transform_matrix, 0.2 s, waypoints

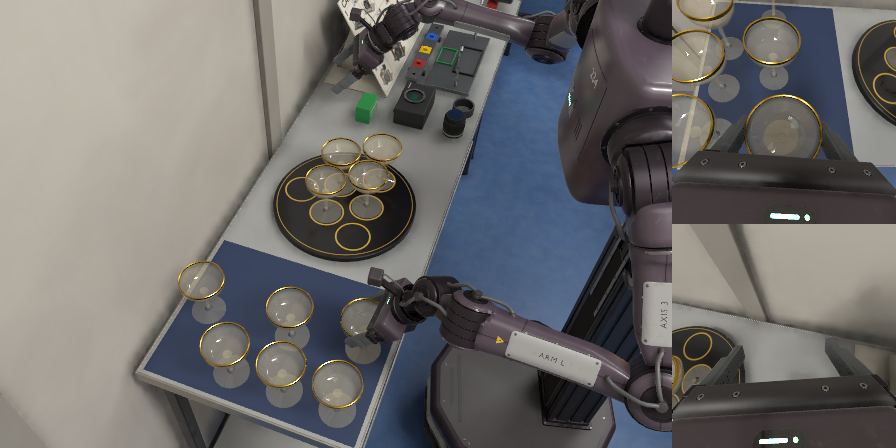R 581 -452 175, 69 5 -72, 7 -100 0, 110. L 459 220 113, 58 -19 -79, -32 -95 0, 89. Camera 443 878 1178, 7 -64 -76, -99 -11 1
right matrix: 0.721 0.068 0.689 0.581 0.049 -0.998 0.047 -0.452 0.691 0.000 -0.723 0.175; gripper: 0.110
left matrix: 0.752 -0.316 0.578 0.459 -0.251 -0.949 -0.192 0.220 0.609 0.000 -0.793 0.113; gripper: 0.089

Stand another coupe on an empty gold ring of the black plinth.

left matrix: 0.745 -0.319 0.586 0.463 -0.250 -0.948 -0.198 0.198 0.619 0.001 -0.786 0.145; gripper: 0.079
